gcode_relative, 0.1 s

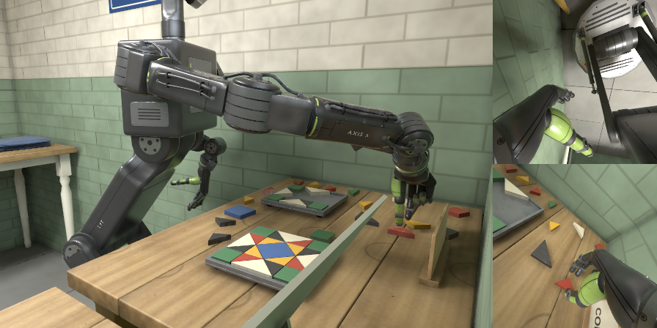R 625 -139 863, 0 1 -100, 33 94 1, 32, tips 15 23 124, 24 71 126, 6 70 125, -10 40 66, -21 39 60. L -62 193 755, -86 -22 -46, -38 -32 87, 96, tips 15 12 123, 21 -106 124, 4 -106 125, -13 -107 122, -28 -104 102. Base. Camera 478 -936 1135, -25 95 -21, 97 26 0

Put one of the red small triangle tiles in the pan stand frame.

T1 G91 G1 X0.9 Y-0.3 Z-5.8 A0.0 B0.0 C0.0 S32.4
